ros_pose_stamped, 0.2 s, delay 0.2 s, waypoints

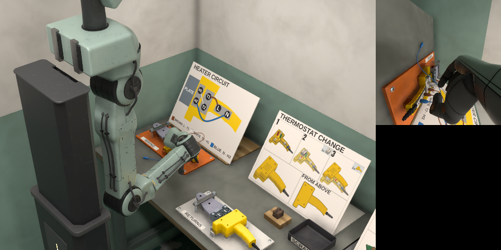R 528 231 98, 74 23 -63, -22 97 10, 7, tips 22 38 129, 24 75 131, 8 52 88, -14 48 78. Camera -674 -1139 1396, 56 62 -55, 74 -67 -1
pose: {position: {x: 0.5279, y: 0.2306, z: 0.0982}, orientation: {x: -0.081, y: 0.900, z: 0.092, w: 0.419}}
gripper: {position: 0.0068}
thumb: {thumb_x: 0.0221, thumb_y: 0.0378, thumb_z: 0.1287}
index: {index_x: 0.0236, index_y: 0.0751, index_z: 0.1308}
middle: {middle_x: 0.0083, middle_y: 0.0523, middle_z: 0.0881}
ring: {ring_x: -0.0137, ring_y: 0.0484, ring_z: 0.0782}

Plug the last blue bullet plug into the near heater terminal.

pose: {position: {x: 0.5160, y: 0.2494, z: 0.0909}, orientation: {x: 0.041, y: 0.937, z: 0.095, w: 0.333}}
gripper: {position: 0.0065}
thumb: {thumb_x: 0.0221, thumb_y: 0.0374, thumb_z: 0.1288}
index: {index_x: 0.0234, index_y: 0.0749, index_z: 0.1310}
middle: {middle_x: 0.0083, middle_y: 0.0525, middle_z: 0.0886}
ring: {ring_x: -0.0137, ring_y: 0.0484, ring_z: 0.0796}
